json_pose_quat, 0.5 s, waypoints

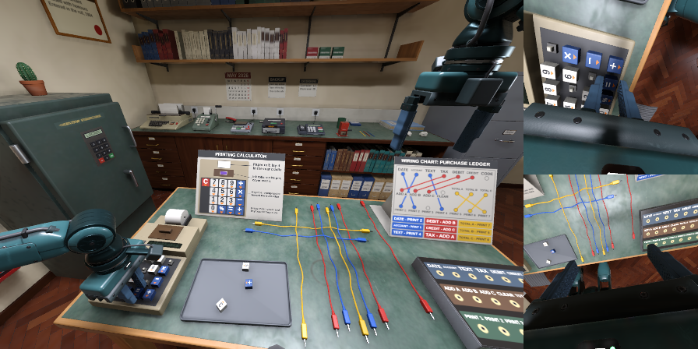R 462 -295 1197, 0 0 -100, 0 -100 0, 110. L 318 325 864, 0 0 -100, -100 4 0, 24. Base. Camera 119 6 1318, 86 6 -51, 7 -100 0
{"right": {"position": [0.462, -0.295, 1.197], "rotation": [0.001, -1.000, 0.001, 0.000], "gripper": 0.110}, "left": {"position": [0.318, 0.325, 0.864], "rotation": [0.001, -0.693, 0.721, 0.000], "gripper": 0.024}, "base": [0.000, 0.000, 0.000]}

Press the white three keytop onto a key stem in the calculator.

{"left": {"position": [0.319, 0.290, 0.880], "rotation": [0.001, -0.744, 0.668, 0.000], "gripper": 0.027}}
